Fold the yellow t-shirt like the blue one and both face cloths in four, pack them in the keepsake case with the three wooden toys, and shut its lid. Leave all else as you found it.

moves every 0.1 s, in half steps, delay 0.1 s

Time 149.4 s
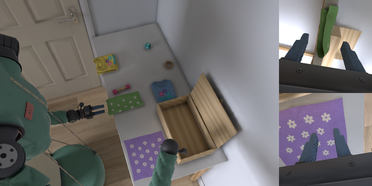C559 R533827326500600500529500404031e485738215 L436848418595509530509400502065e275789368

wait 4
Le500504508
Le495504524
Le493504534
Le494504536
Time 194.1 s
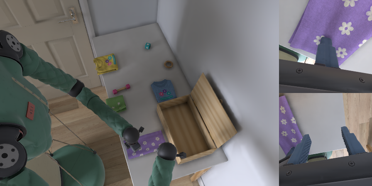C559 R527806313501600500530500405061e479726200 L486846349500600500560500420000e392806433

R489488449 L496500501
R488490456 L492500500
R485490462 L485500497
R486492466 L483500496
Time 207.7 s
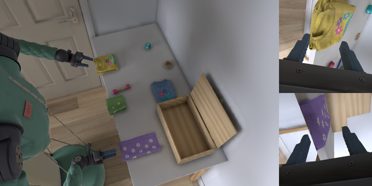C559 R461842340595509530509400503064e397791208 L406830502573564522561423519060e254738480

R500522502502500498500
R500514500
hold
hold
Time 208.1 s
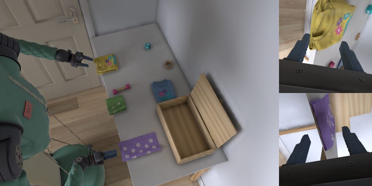C559 R461847341595507530506400502064e397792211 L406830502573564522561423519060e254738480

hold
R513496501500500500497
R526496506500500500494
R531496510
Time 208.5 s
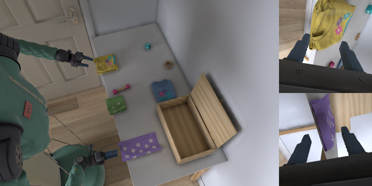C559 R463847342595507530507400502058e397793211 L406830502573564522561423519060e254738480

R528496508500500500496
R524494505
R519494502500500500494
R511490502
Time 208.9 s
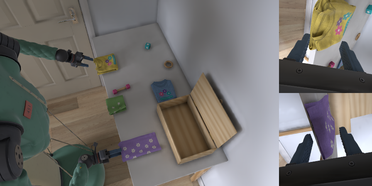C559 R469846344595507530507400502048e400794213 L406830502573564522561423519060e254738480

R502488500502500500496
R497488497
R493488495500500500496
R493488497
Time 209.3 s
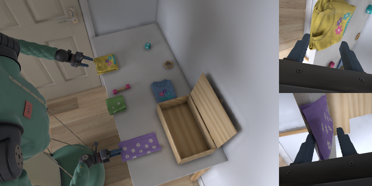C559 R470844344595507530507400502040e400793212 L406830502573564522561423519060e254738480

R493490497500500500492
R498492498
R502494500500500498490
R504498499
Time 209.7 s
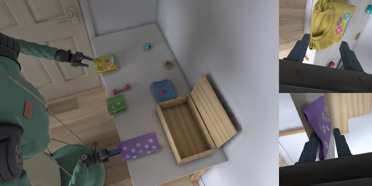C559 R469843344595507530507400502023e400793212 L406830502573564522561423519060e254738480

R504502499500500500489
R502504500
R500506498502500500489
R500506498
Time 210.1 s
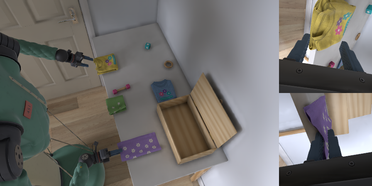C559 R470843344595507530506400502003e400793212 L406830502573564522561423519060e254738480

R500506498500500500500
R498504498
R497504497
hold
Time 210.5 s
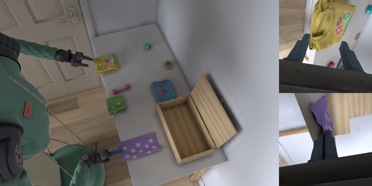C559 R470845344595507530506400502002e400794213 L406830502573564522561423519060e254738480

R500500498
hold
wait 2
R500488498498500509500e506494492
R500480498495500515500
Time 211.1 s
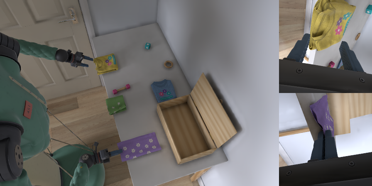C559 R470846344595507530506400502002e400794213 L406830502573564522561423519060e254738480

R500474498494500520500
R502474500493500522500
R506472499493500524500
R506472499493500524500
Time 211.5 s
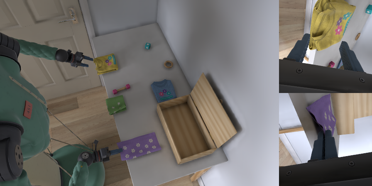C559 R470841344593521529520402507002e401791210 L406830502573564522561423519060e254738480

R506472501493500524500
R511470502492500526500
R515468503492500528500e535494500
R515470503492500528500e542496503
